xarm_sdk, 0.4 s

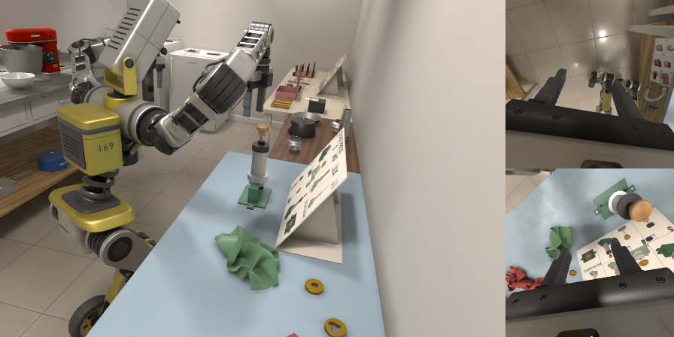R 255 -346 351, 0 0 -100, 99 14 0, 63. L 419 363 268, 0 0 -100, 6 -100 0, 72. Base. Camera -528 -957 633, 72 54 -43, 63 -77 9
right.set_servo_cartesian([255.4, -346.0, 351.0, 179.9, 0.0, 98.3])
right.set_gripper_position(487)
left.set_servo_cartesian([418.9, 363.1, 268.1, 179.8, -0.2, 3.5])
left.set_gripper_position(555)
base.move(0.0, 0.0, 0.0)

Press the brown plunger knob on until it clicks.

finish()
